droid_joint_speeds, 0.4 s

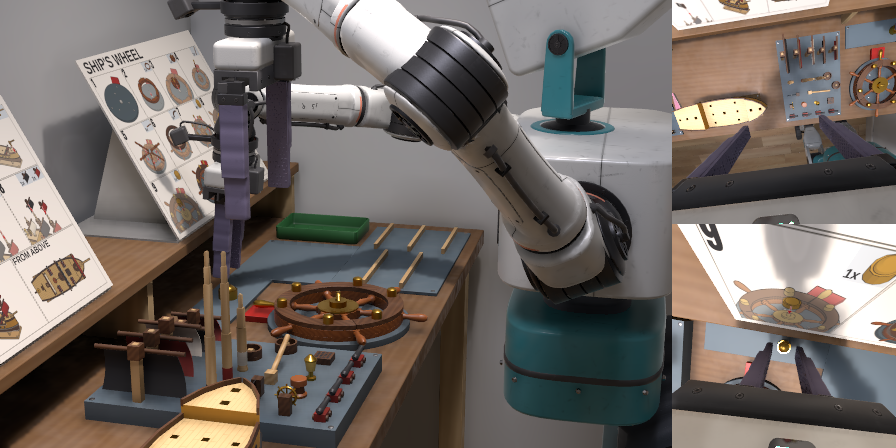R joints 97 23 -86 69 -91 94 -135, 585 -144 54, 10 0 -100, 2 -100 0, 42. L joints 155 46 -121 90 132 -110 39, 380 290 289, 0 0 -100, 0 -100 0, 128. Torso joints 213. Base. Camera 0 1392 584, 25 -93 -27, -97 -26 -1

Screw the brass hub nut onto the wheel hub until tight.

[-0.02, 0.01, 0.00, 0.02, 0.00, -0.02, -0.07, 0.67, 0.00, 0.00, 0.00, 0.00, 0.00, 0.00, 0.00, 0.00, 0.000, 0.000, 0.000, 0.000]
